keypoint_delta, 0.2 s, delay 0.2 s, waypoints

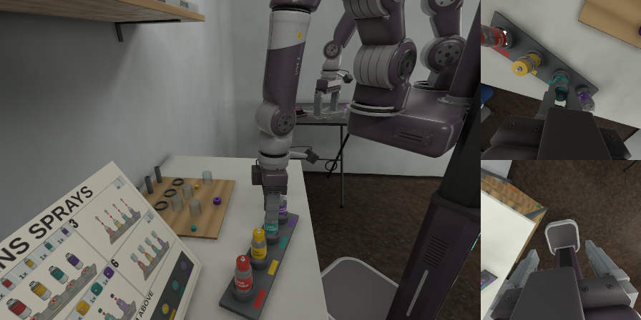R 336 265 975, 0 100 0, 80 0 60, 94. L 62 364 467, -1 100 -1, -2 1 100, 23. Base. Camera 1284, -1 44 90, 100 3 0

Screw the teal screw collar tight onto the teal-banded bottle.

R499501500 L500504500503500491503500510 B500500500
